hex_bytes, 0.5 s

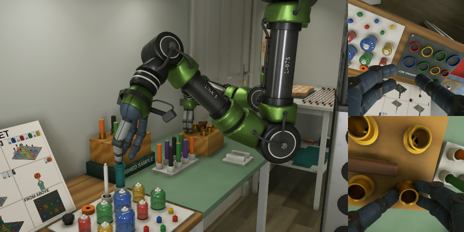R 69 448 1529, -3 99 -11, -24 -12 -96, 22, tips 0 -18 143, 12 21 146, -12 20 146. L -108 269 726, -28 96 3, -29 -5 -95, 25, tips 0 21 145, 12 -21 146, -12 -20 146. Base. Camera 554, 0 25 97, 100 0 0

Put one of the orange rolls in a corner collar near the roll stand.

8ADA955DC89383461BDC58008457F38007AD7F48007A67F17FE7FC7FF800800800CE4800800800800800800800800800800800800
